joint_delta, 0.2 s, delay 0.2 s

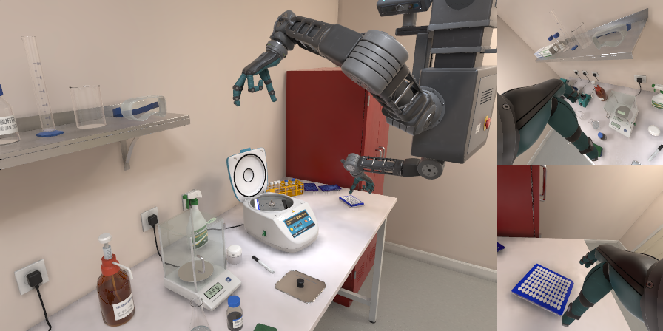R joints 8 13 -11 81 -20 -100 129, 465 -379 93, 20 -5 -98, -48 -87 -5, 96, tips 15 -12 123, 24 105 124, 6 106 125, -10 40 67. L joints 20 115 7 116 86 -101 85, 395 498 684, 2 -1 -100, -41 -91 0, 96, tips 15 12 123, 24 -105 124, 6 -106 125, -10 -40 66. Torso joints 669. Base. Camera -290 1218 798, 68 -67 -31, -71 -70 -3

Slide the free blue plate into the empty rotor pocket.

R641470502220525556459500t500500500i499500500m500500500r500500500 L501500500500500500500500t500500500i499500500m500500500r500500500 B500500500
